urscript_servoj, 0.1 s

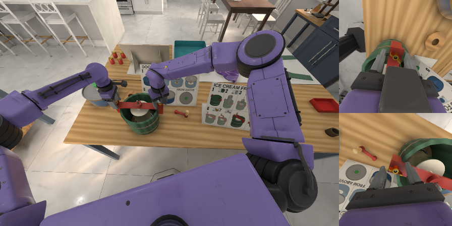R joints 118 19 51 93 98 73 -155, 510 -75 217, 0 0 -100, -23 97 0, 52. L joints 101 31 70 77 -50 -93 146, 589 166 217, 0 0 -100, 96 -27 0, 52. Torso joints 818. Base. Head -16 58. Camera 117 -19 740, 52 -15 -84, -28 -96 0
servoj([2.0620, 0.3295, 0.8841, 1.6298, 1.7123, 1.2750, -2.7134]) # right
rq_move(113) # right
servoj([1.7544, 0.5338, 1.2145, 1.3427, -0.8690, -1.6242, 2.5402]) # left
rq_move(113) # left
set_torso([0.818])
set_base([0.000, 0.000, 0.0000])
set_head([-0.2792, 1.0037])

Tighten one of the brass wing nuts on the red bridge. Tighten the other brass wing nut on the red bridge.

servoj([2.0606, 0.3312, 0.8883, 1.6285, 1.7085, 1.2806, -2.7908]) # right
rq_move(206) # right
servoj([1.7660, 0.5301, 1.1961, 1.3426, -0.8612, -1.6112, 2.6075]) # left
rq_move(221) # left
set_base([0.000, 0.000, -0.0004])
